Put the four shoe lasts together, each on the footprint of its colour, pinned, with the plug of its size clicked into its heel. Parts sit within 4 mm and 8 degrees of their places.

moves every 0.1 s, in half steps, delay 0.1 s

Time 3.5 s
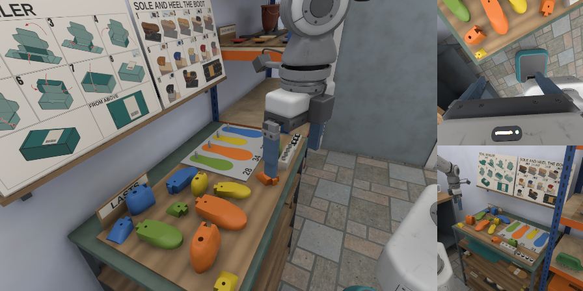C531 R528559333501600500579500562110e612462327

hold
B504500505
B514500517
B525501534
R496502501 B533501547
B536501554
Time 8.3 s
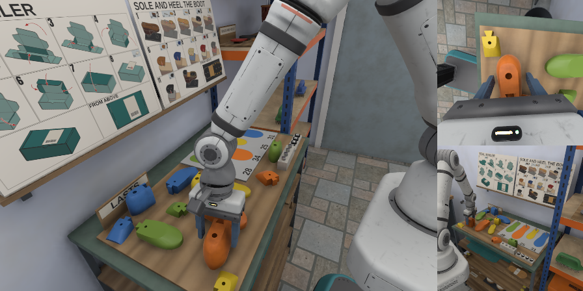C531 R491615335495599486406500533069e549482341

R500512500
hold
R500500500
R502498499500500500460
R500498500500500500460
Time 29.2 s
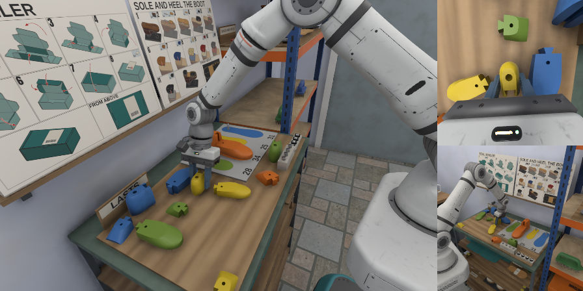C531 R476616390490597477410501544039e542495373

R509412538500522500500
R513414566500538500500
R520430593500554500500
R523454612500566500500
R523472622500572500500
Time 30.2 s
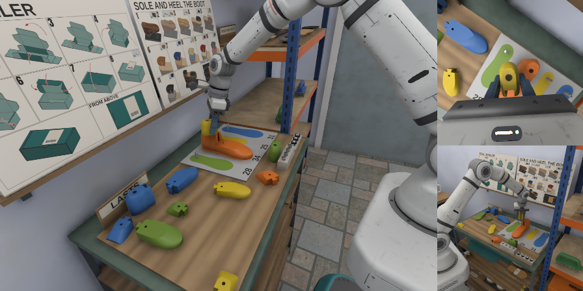C531 R487595444476597498499501600039e559491389

R527520622502572499500
R523542605502562499500
R518558580500548500500
R510556547501528502500
R505542518503512501500
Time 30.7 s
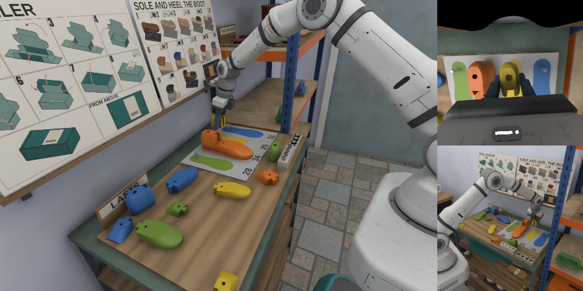C531 R493605468479597509546502589039e558500400

R502520503
hold
R499500498
hold
hold
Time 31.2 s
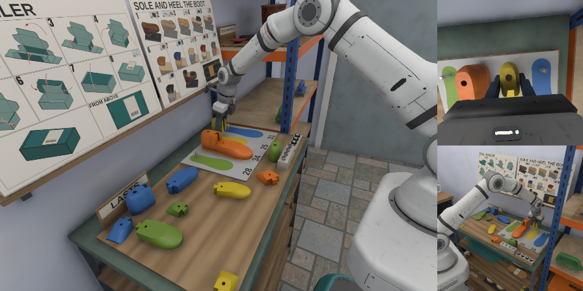C531 R493609470479597511548500588039e557504402

hold
R500504500
R500510500
R500520500
R500526500
R500530500
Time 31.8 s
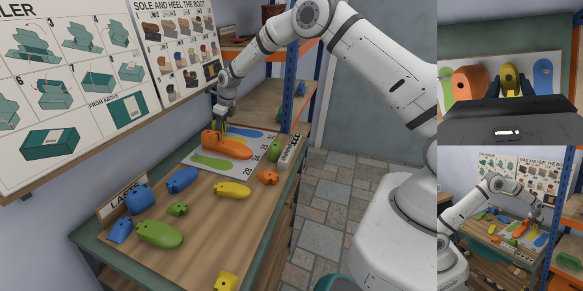C531 R493612470479597511548501588039e556505403

R502532499
R502524499
R500514500
hold
hold
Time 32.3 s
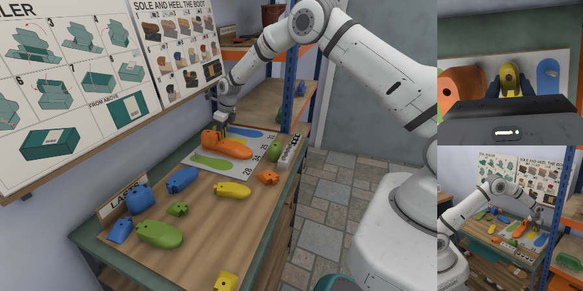C531 R493619470479597511548501588039e555508405

R500502500500500500510
hold
hold
hold
hold
hold
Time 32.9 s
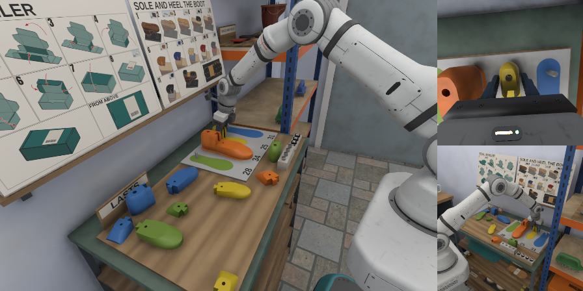C531 R493619470479597511548501588049e555509405

R500482500
R500462500
R502434499
R501416494500500500516
R504420466498496497500
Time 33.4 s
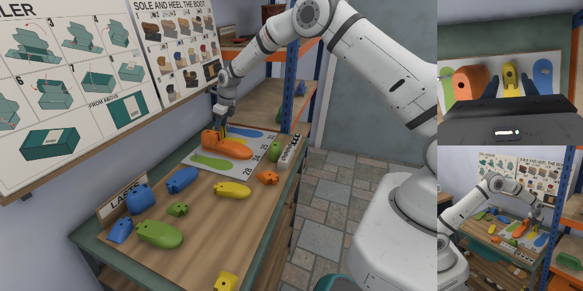C531 R493609470479597511548501588049e556505403

R504436435497492495500
R504458403495488493500
R507476382496484491500
R508492373496484491500
R508498373495484489500
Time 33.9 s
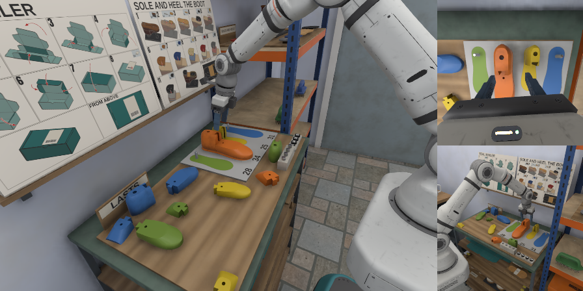C531 R494596447484598507539500592065e560490389

R508502373495484489500
R508502373496484491500
R510502372496484491500
R510506372495484489500
R508514376497484488500
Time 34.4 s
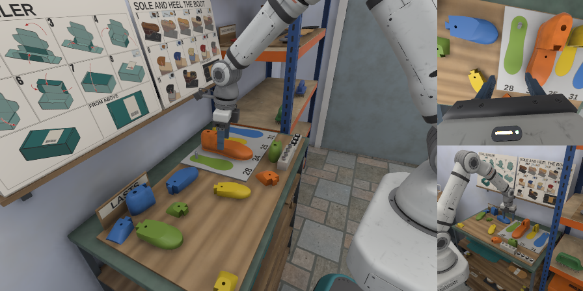C531 R497596412492600502525500597065e562480373

R507526382498484489500
R507546396497486492500
R506562416498488494500
R502558450
R501542480499498498500
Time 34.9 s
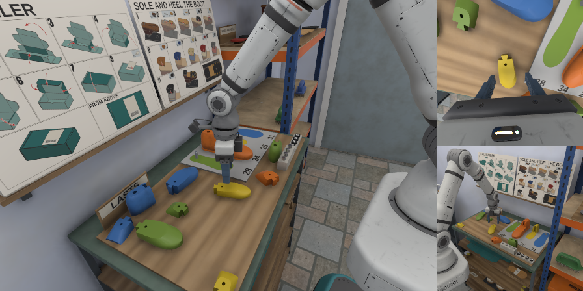C531 R499608385500600500512500599065e557479362

R502522496
hold
hold
hold
R501508502
R500518500
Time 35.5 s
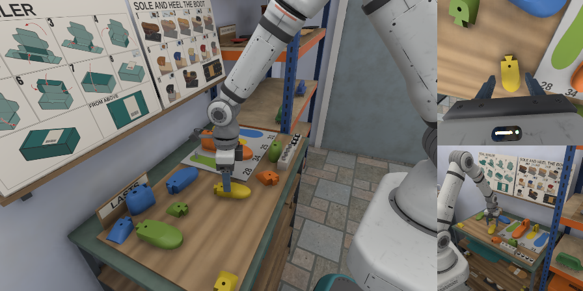C531 R499612383501600500512500599065e554481362

R500532500
R500538500
R500532500
R500520500
R502510499
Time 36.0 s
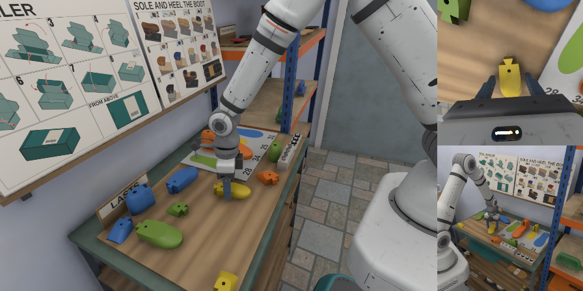C531 R499619384501600500512500599065e549485364

hold
hold
R500498500500500500460
R500500500500500500460
R498500501500500500460
R500500500500500500460
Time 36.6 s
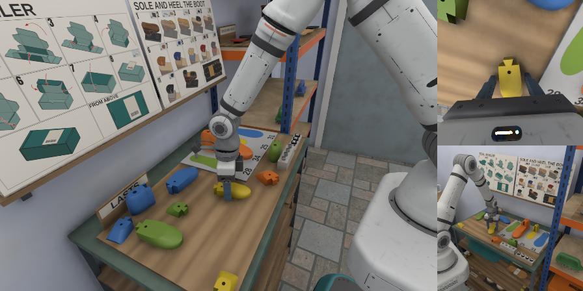C531 R499621383501600500512500599058e548486364

R500498500500500500460
R500498500500500500490
R500500500500500500490
R500500500500500500490
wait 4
R500484500
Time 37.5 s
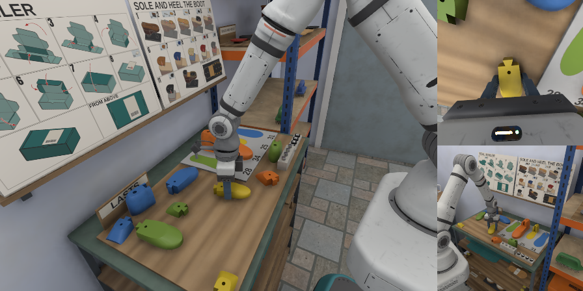C531 R499621384501600500512500599050e548486364

R501466504
R505440521500502500500
R505424543502506499500
R507426570504510499500
R508442594506514498500
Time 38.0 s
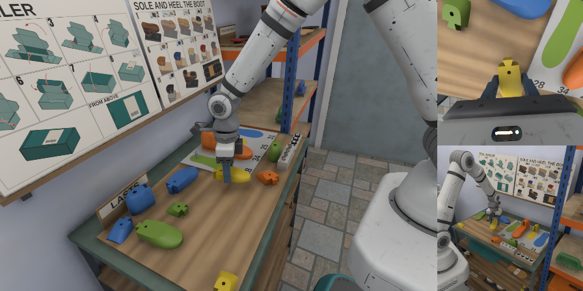C531 R500605392501600501516499599050e557479364

R509458610506516498500
R510472614508516497500
R511482616509516499500
R511486619509516499500
R512488620508516497500
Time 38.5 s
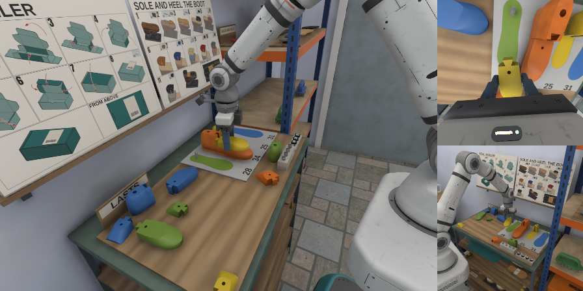C531 R502598420502600506530493595050e560481373

R511490619508518497500
R509494617509518496500
R511502616509516496500
R510516607508514497500
R509528591506512498500
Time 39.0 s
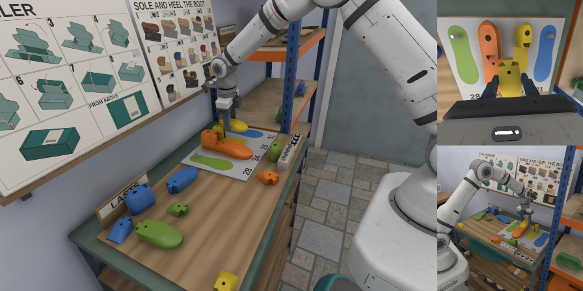C531 R505598455507599513545485588050e558493391

R505532557503508498500
R501530523502504499500
R499518506
R500506500
hold
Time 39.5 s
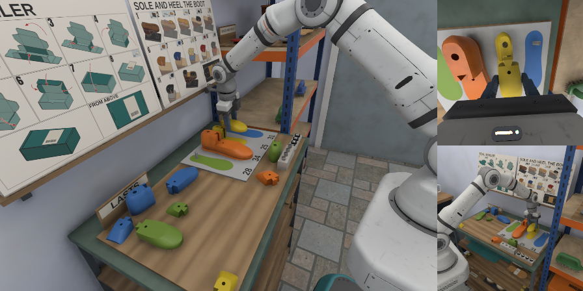C531 R506604463509599514548484586050e556499397

hold
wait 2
R502502499
R502504499
R499506498
R498504497
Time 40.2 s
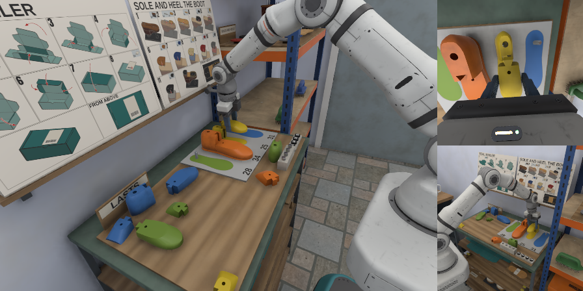C531 R506605463509599514548484586050e556499397

R498502497
R498502497
R497504499493500505500
R498506501487500509500
R502508503481500511500
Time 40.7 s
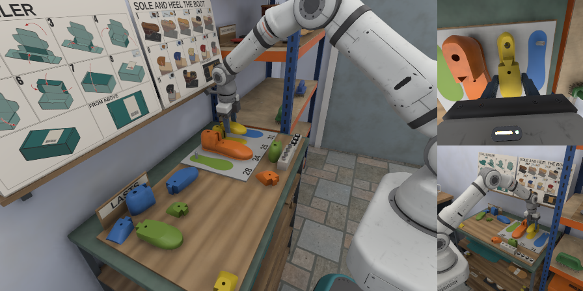C531 R505606462507599511548487587050e555500397

R504508502482500510500
R501508502488500508500
R502508499493500505500
R502520499
R500534500
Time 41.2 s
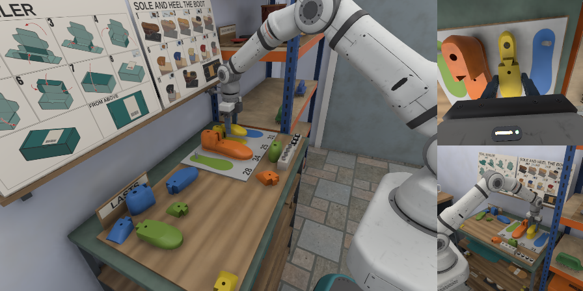C531 R505609463500600499549501587050e557503402

R500542500
R500538500
R500528500
R500516500
R500506500
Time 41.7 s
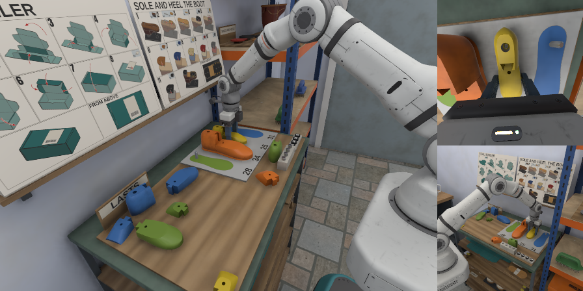C531 R505619463500600499549501587050e555507404

R502500499
hold
hold
R502500499500500500510
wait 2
R500500500
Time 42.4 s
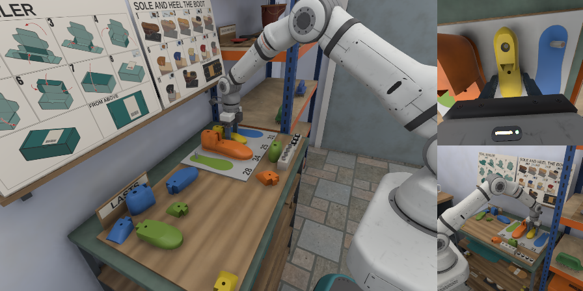C531 R505619463500600499549501587059e555508404

hold
hold
R500484500
R500468500
R502456499500498500500
R502456496500494500511
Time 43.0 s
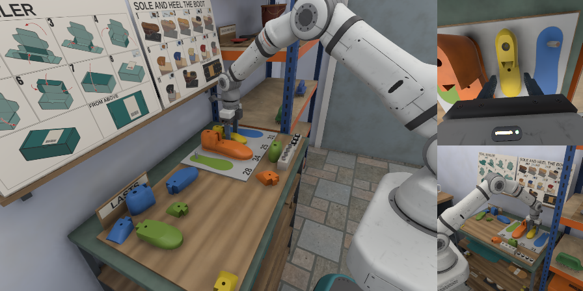C531 R505615463500600499549501587060e556506403

R508466480500478500500
R515480461500460500500
R522488444500444500500
R527492433500432500500
R529494429500426500500
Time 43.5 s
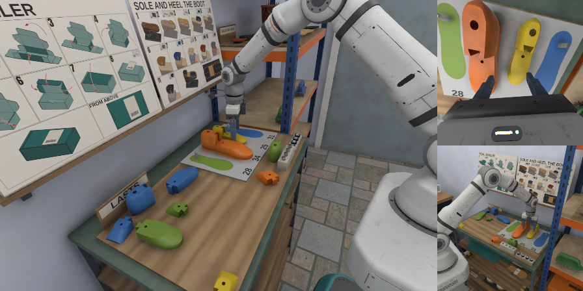C531 R509608453500600499516501599071e559497397

R529496429499424498500
R528498430499426498500
R528500430500426500500
R528500428500426500500
R529498429500426500500
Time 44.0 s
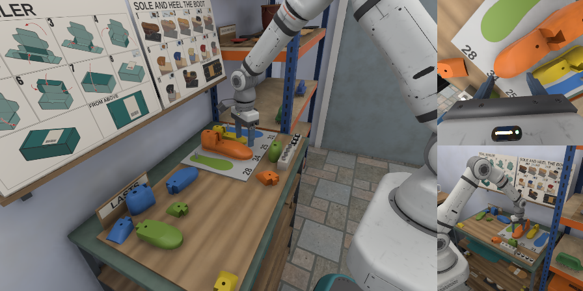C531 R517608434500600500448500585071e564486387

R528498430500424500500
R529500429499424498500
R529500429499426498500
R528500430498426501500
R528502430498426501500
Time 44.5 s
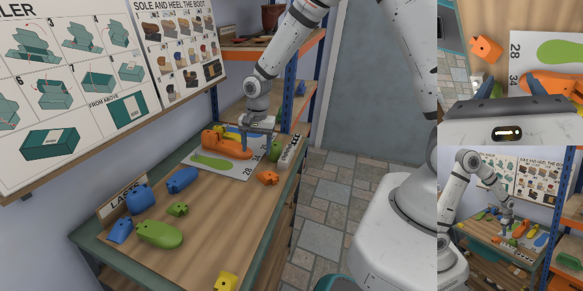C531 R525607415500600500405500531071e569477376

R529506429500426500500
R529510432500428500500
R526514439499434498500
R517518457499454498500
R509520474500474500500
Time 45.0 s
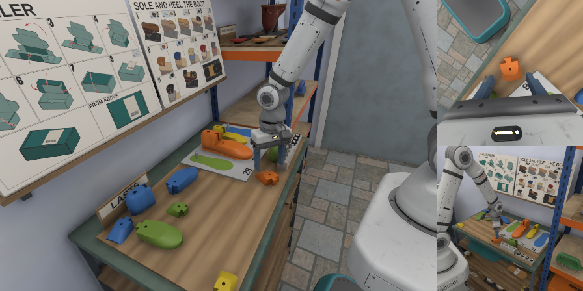C531 R533611396501600500406500465071e572473367

R505512489
hold
R500500500500500500500
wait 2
R500506500
R500518500
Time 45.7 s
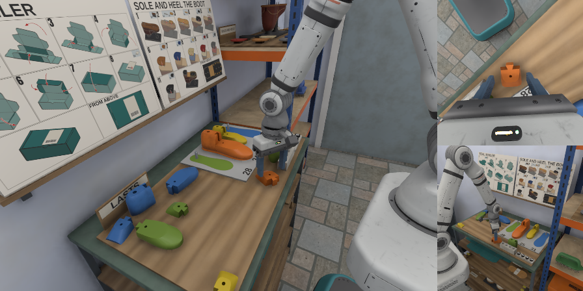C531 R533612395501600500408500460071e571473368

R499532498
R499540498
R500532500
R501522502
R500510500
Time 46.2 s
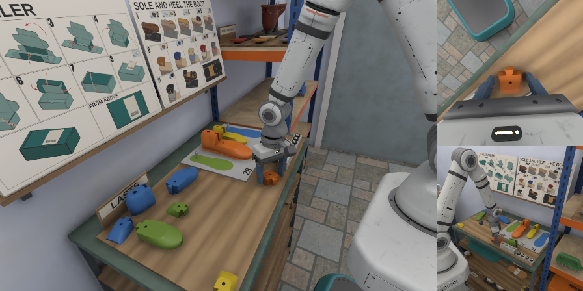C531 R533620395501600500408501460071e565477371

hold
hold
R500500500498500501460
R500500500498500501460
R501500502500500500460
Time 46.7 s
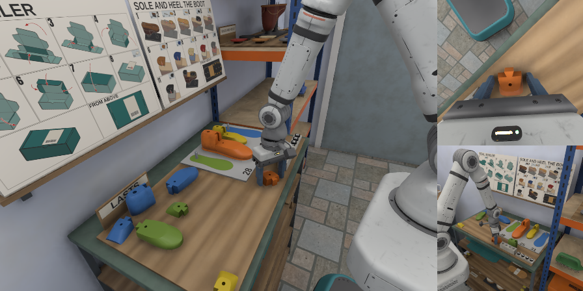C531 R533621395500600499408500460070e564478372

R500498500502500499460
R500498500500500500490
R500500500500500500490
R500500500500500500490
hold
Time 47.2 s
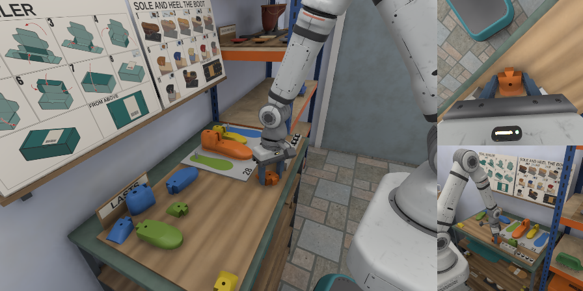C531 R533621395500600499408500460054e564478372

hold
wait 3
R501482502500502500500
R496462505500508500500
R485444520499530503500
R472438536498554504500
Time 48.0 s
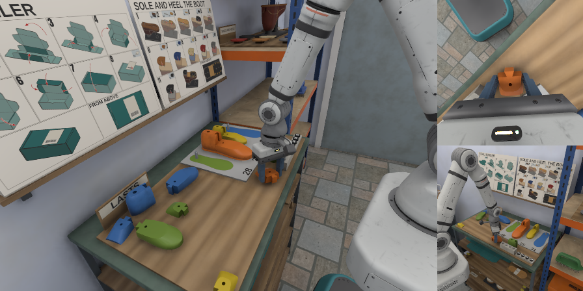C531 R533618395500600499407500463054e567476371

R462448548498570504500
R457462551501576504500
R455474555502578506500
R455482555502580506500
R458486555503580505500
